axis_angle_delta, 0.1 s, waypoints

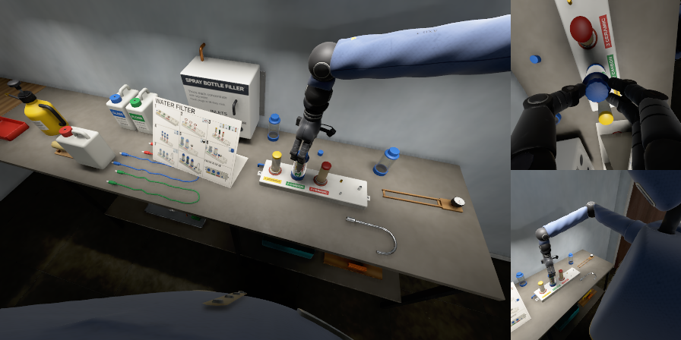R 728 1 182, -1 0 -100, -95 31 1, 33, tips 0 -26 175, 15 30 178, -15 29 178. Base. Camera 130 17 824, 58 17 -80, 28 -96 0

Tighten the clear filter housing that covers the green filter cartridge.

position: -0.1 -0.2 0.0; rotation: -0.01 -0.02 -1.00 34.4; gripper: 1.9; thumb: 0.0 2.2 -0.9; index: 0.0 -2.0 -0.7; middle: 0.0 -2.1 -0.7
base: 0.0 0.0 0.0
